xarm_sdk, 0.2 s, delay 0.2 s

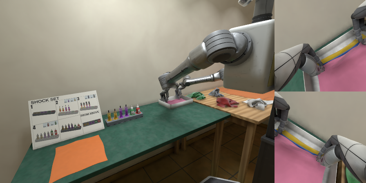R 744 -213 32, -18 9 -98, 98 -1 -18, 0, tips 18 46 132, 19 57 134, 7 48 67, -11 47 60. L 748 -37 33, -17 -9 -98, -98 1 17, 0, tips 17 -40 134, 18 -56 134, 7 -48 72, -11 -45 65. Base. Camera -235 786 482, 87 -43 -25, -45 -89 -6
right.set_servo_cartesian([744.4, -213.0, 32.5, -169.8, -5.2, 88.5])
right.set_gripper_position(0)
right.move_thumb(17.9, 45.5, 132.3)
right.move_index(18.6, 57.3, 133.9)
right.move_middle(6.7, 48.3, 67.5)
right.move_ring(-10.6, 46.7, 60.4)
left.set_servo_cartesian([747.6, -37.5, 33.3, 169.9, -5.0, -90.0])
left.set_gripper_position(0)
left.move_thumb(16.9, -40.3, 133.7)
left.move_index(18.0, -56.3, 134.2)
left.move_middle(6.8, -47.7, 72.2)
left.move_ring(-10.7, -44.5, 65.2)
base.move(0.0, 0.0, 0.0)

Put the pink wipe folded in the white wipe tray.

right.move_thumb(19.8, 66.8, 122.3)
right.move_index(22.2, 34.9, 122.6)
right.move_middle(6.7, 48.4, 67.9)
right.move_ring(-10.6, 46.1, 60.4)
left.set_servo_cartesian([747.9, -37.6, 33.4, 169.9, -5.0, -90.0])
left.set_gripper_position(59)
left.move_thumb(15.4, -34.1, 133.9)
left.move_index(16.7, -67.6, 135.2)
left.move_middle(6.3, -47.2, 79.0)
left.move_ring(-10.8, -43.5, 71.5)
base.move(0.0, 0.2, 0.0)
